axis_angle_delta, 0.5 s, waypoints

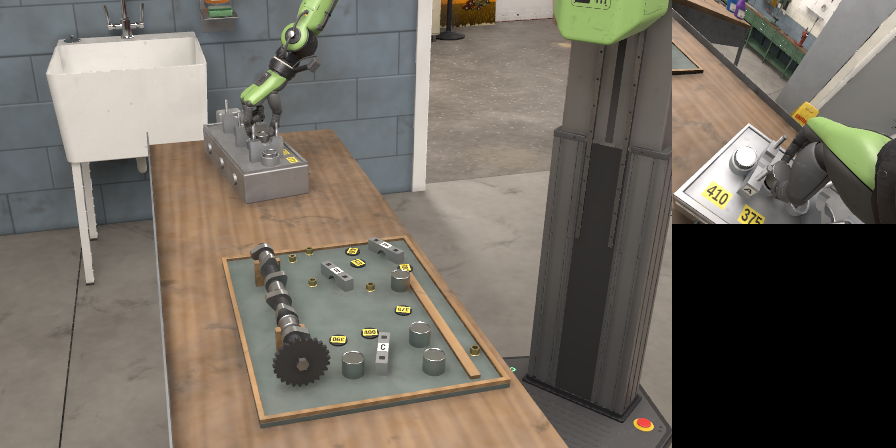R 423 -605 982, 0 0 -100, 91 -41 0, 15, tips 15 26 124, 15 68 125, 7 45 63, -10 43 56. Base. Camera 1608 624 1562, -69 -59 -43, -65 76 -1

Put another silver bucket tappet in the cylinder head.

position: 0.0 0.0 -0.8; rotation: 0.12 -0.80 0.59 0.1; gripper: 0.0; thumb: 0.1 1.5 -0.4; index: 0.2 -1.5 -0.4; middle: 0.0 0.0 0.0; ring: 0.0 -0.1 0.1
base: 0.0 0.0 0.0
